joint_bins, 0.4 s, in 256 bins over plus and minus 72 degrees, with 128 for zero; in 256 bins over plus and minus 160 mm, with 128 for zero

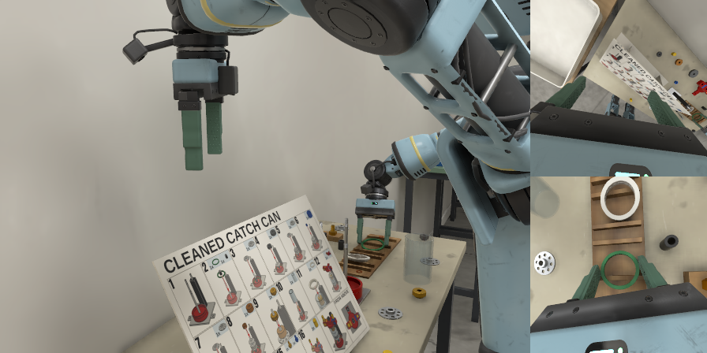R joints 85 68 -107 77 -54 66 -105, 398 -433 28, -10 50 -86, 99 15 -3, 67. L joints -20 129 43 98 -55 93 -125, 402 357 411, 0 0 -100, 40 -92 0, 110. Torso joints 517. Base. Camera 21 866 515, 48 -85 -21, -87 -49 -2

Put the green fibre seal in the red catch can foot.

138 137 132 155 121 124 157 148 128 128 128 128 128 128 128 255 128 128 128 128
